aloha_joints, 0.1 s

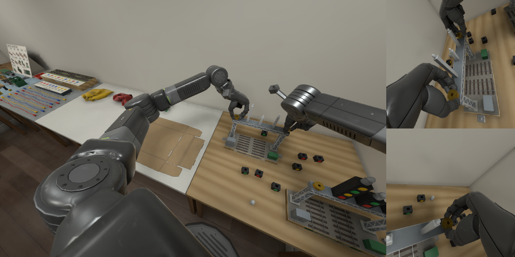R joints 101 3 -106 67 63 -77 98, 627 7 167, 6 5 -100, 90 -44 3, 15, tips 8 31 124, 24 61 125, 6 60 125, -10 41 57, -22 41 52. L joints 72 47 -58 85 86 -67 -15, 570 211 168, -3 -7 -100, -69 73 -3, 17, tips 17 -29 124, 24 -60 125, 6 -61 125, -10 -42 57, -22 -41 52. Torso joints 258. Base. Head 40 43. Camera 90 54 587, 51 47 -73, 64 -77 -5
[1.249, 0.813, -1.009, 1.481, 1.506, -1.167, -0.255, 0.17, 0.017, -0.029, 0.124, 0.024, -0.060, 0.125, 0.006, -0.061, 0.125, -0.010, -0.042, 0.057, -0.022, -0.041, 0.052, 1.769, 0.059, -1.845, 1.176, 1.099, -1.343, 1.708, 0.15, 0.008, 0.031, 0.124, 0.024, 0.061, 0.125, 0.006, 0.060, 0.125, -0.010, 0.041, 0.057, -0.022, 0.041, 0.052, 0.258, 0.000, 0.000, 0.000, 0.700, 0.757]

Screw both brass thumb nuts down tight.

[1.250, 0.811, -1.009, 1.471, 1.507, -1.167, -0.259, 0.02, 0.016, -0.049, 0.118, 0.022, -0.049, 0.121, 0.006, -0.052, 0.121, -0.010, -0.042, 0.056, -0.021, -0.040, 0.052, 1.766, 0.046, -1.844, 1.154, 1.101, -1.346, 1.705, 0.00, 0.021, 0.053, 0.117, 0.022, 0.052, 0.121, 0.006, 0.052, 0.122, -0.010, 0.042, 0.056, -0.021, 0.041, 0.052, 0.258, 0.000, 0.000, 0.000, 0.697, 0.757]
